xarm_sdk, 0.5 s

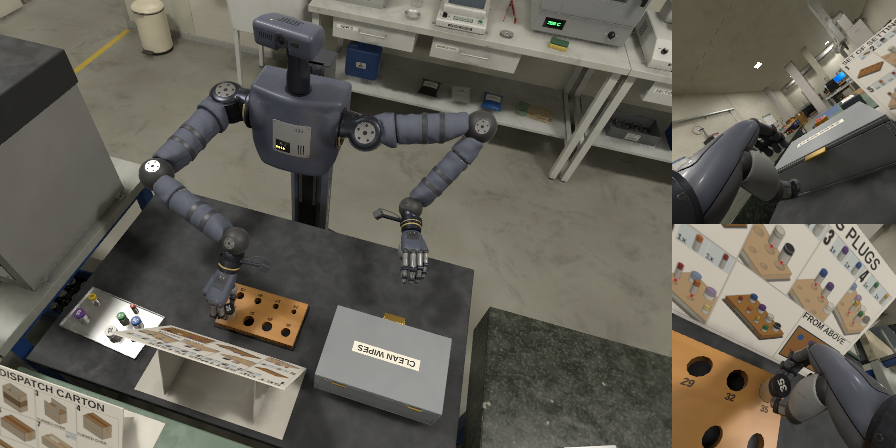R 604 -31 869, 0 0 -100, 98 -19 0, 26, tips 14 24 124, 24 67 126, 6 64 125, -11 43 56, -22 42 51. L 398 440 957, 70 15 -70, -68 -15 -72, 50, tips 15 -15 124, 21 -79 126, 4 -79 125, -12 -80 122, -27 -82 110. Base. Camera 1116 363 2005, -62 -12 -77, -27 96 6
right.set_servo_cartesian([603.9, -30.8, 869.0, 179.9, -0.2, 79.0])
right.set_gripper_position(233)
right.move_thumb(14.2, 24.2, 124.2)
right.move_index(24.1, 66.8, 125.6)
right.move_middle(5.8, 64.4, 125.1)
right.move_ring(-10.6, 43.5, 56.2)
right.move_little(-22.0, 42.0, 50.8)
left.set_servo_cartesian([397.6, 439.5, 957.2, -134.1, -0.1, -78.0])
left.set_gripper_position(439)
left.move_thumb(14.6, -14.5, 124.3)
left.move_index(21.1, -79.3, 125.7)
left.move_middle(4.3, -78.9, 125.3)
left.move_ring(-12.4, -80.0, 121.8)
left.move_little(-27.4, -82.1, 109.6)
base.move(0.0, 0.0, 0.0)

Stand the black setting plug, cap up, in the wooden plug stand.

right.set_servo_cartesian([603.2, -29.8, 865.3, 180.0, -0.2, 79.0])
right.set_gripper_position(101)
right.move_thumb(17.0, 45.1, 118.8)
right.move_index(22.0, 52.7, 121.5)
right.move_middle(5.8, 57.1, 122.7)
right.move_ring(-10.3, 43.0, 56.0)
right.move_little(-21.5, 41.7, 51.1)
left.set_servo_cartesian([397.5, 439.5, 957.4, -134.1, -0.1, -78.0])
left.set_gripper_position(438)
left.move_thumb(14.8, -15.1, 124.3)
left.move_index(21.1, -79.4, 125.7)
left.move_middle(4.3, -79.0, 125.3)
left.move_ring(-12.4, -80.2, 121.8)
left.move_little(-27.3, -82.1, 109.6)
